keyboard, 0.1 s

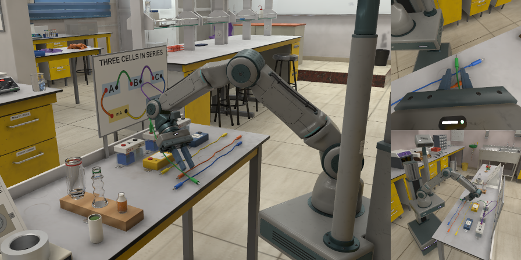R -35 487 1155, 43 69 -59, -80 -1 -60, 22. Base. Camera 530, 0 30 95, 100 2 0

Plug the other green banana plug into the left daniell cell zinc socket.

> d5 f4 s8 i1
